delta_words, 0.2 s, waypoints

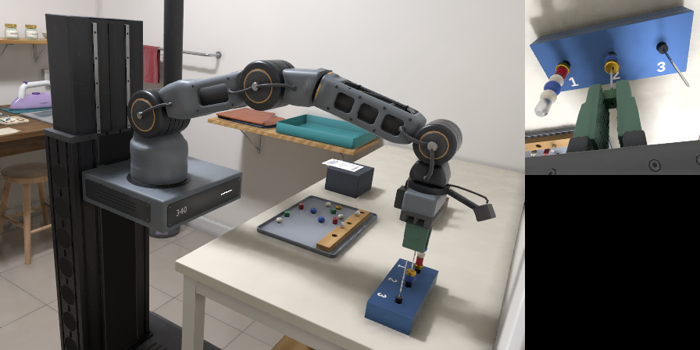R 309 350 729, -1 100 0, -55 0 -83, 12. Base. Camera 477, 3 32 95, 100 -8 0

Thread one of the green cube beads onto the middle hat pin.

R down 29 ccw 1 close 5 B500500500
